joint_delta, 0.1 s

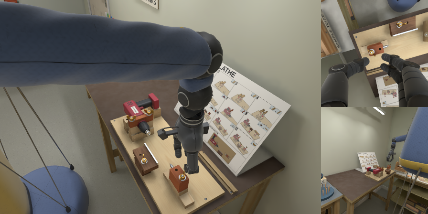R joints 91 89 -108 96 -70 1 29, 540 -772 194, 4 7 -100, 38 92 8, 31, tips 0 -25 175, 15 28 178, -15 28 178. Torso joints 939. Base. Camera 244 -1098 749, 42 66 -63, 85 -53 0

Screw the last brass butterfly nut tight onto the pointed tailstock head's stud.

R516507530508450504502510t500492501i500503500m500504500 B500500500
